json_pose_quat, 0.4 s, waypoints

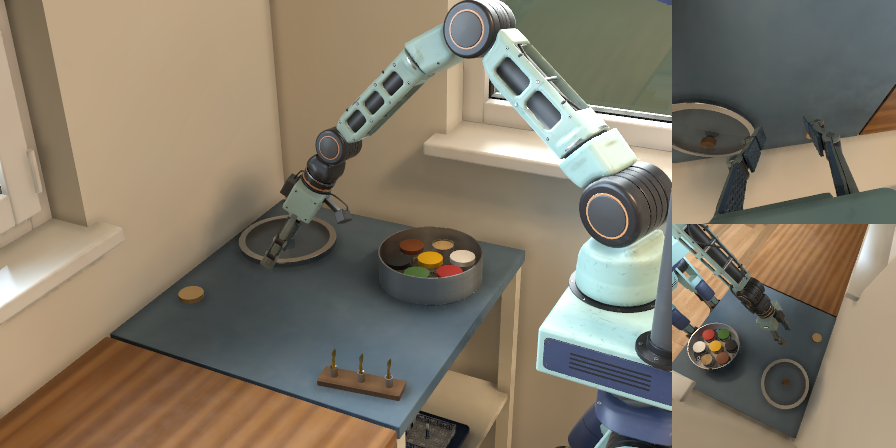R 705 -15 95, 49 12 -86, -23 97 1, 68. Base. Camera -254 1245 990, 48 -74 -47, -85 -52 -5
{"arm": {"position": [0.705, -0.015, 0.095], "rotation": [0.259, -0.110, 0.959, 0.034], "gripper": 0.068}, "base": [0.000, 0.000, 0.000]}

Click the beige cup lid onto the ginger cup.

{"arm": {"position": [0.832, 0.078, 0.078], "rotation": [0.281, -0.016, 0.960, 0.001]}}
